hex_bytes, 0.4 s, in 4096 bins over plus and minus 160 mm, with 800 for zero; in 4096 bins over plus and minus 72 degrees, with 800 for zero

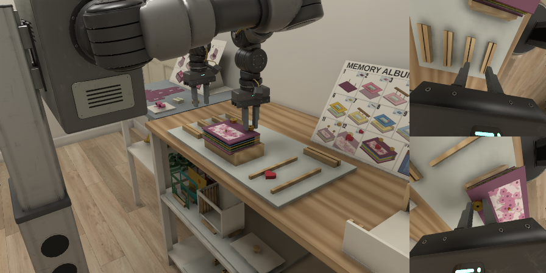R 124 400 953, 0 100 0, -93 0 -36, 22. L -34 379 1148, 0 100 0, -84 0 -55, 36. Base. Camera 512, -2 41 91, 100 5 0

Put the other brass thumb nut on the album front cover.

7FF7F8801801801D6DFF8800800800800800800AB2800800800
